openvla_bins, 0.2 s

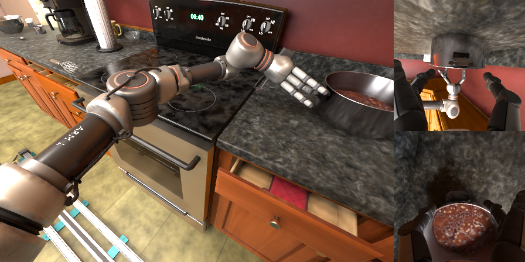R 665 -145 483, 27 71 65, -16 70 -70, 95, tips 0 -57 145, 23 103 129, 0 56 147, -23 103 129. L 348 -156 542, 92 34 19, 11 -68 72, 96, tips 0 58 145, 23 -103 129, 0 -56 147, -23 -103 129. Base. Camera 372, 0 -73 -68

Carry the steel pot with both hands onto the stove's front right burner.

129 131 132 126 128 128 183 128 131 128 128 128 128 128 126 128 128 128 128 133 129 129 128 129 129 181 128 124 128 128 128 128 128 131 128 128 128 128 128 128 128
